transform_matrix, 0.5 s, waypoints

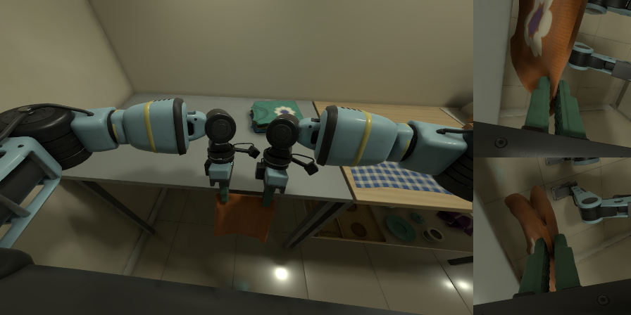R 422 -56 831, -38 7 -92, -92 -1 38, 7. L 424 63 833, -38 -7 -92, -92 -1 38, 7. Base. Head 6 49. Camera 210 8 1253, 66 7 -75, 10 -99 0
right matrix: -0.016 -0.924 -0.382 0.422 -0.998 -0.011 0.069 -0.056 -0.068 0.382 -0.922 0.831; gripper: 0.007
left matrix: 0.036 -0.923 -0.383 0.424 -0.997 -0.008 -0.073 0.063 0.064 0.385 -0.921 0.833; gripper: 0.007
base: 0.000 0.000 0.000
head: 0.100 0.851

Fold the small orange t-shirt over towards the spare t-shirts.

right matrix: -0.018 -0.921 -0.390 0.428 -0.998 -0.010 0.069 -0.056 -0.067 0.390 -0.918 0.831; gripper: 0.008
left matrix: 0.036 -0.920 -0.391 0.430 -0.997 -0.008 -0.074 0.063 0.065 0.392 -0.918 0.833; gripper: 0.008
